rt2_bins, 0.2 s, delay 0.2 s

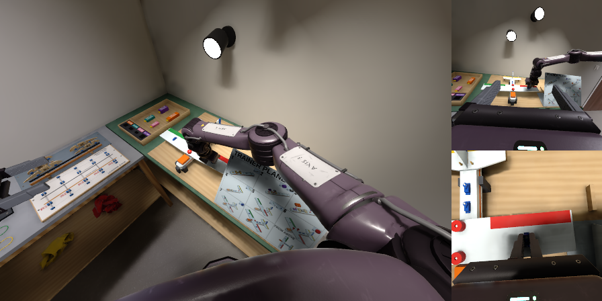R 620 -70 100, 26 -30 -92, -75 -66 0, 11. L 449 398 402, 48 -88 -7, -87 -48 11, 110. Base. Head -14 49. Camera 132 -15 736, 64 -16 -76, -24 -97 0

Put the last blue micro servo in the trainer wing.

0 128 128 130 128 128 128 199 128 128 128 128 128 128 0 128 128 128 128 128
